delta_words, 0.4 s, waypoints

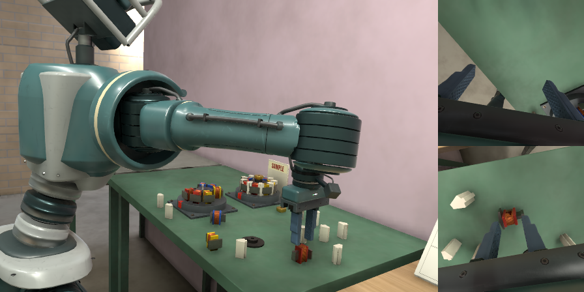R 207 324 776, 1 100 0, -81 1 -59, 35. L -251 255 1327, 0 100 0, 97 -1 -25, 110. Base. Camera 1206, 1 16 99, 100 -5 0

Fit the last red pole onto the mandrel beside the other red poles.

R right 1 down 18 away 1 tipaway 0 B500500500
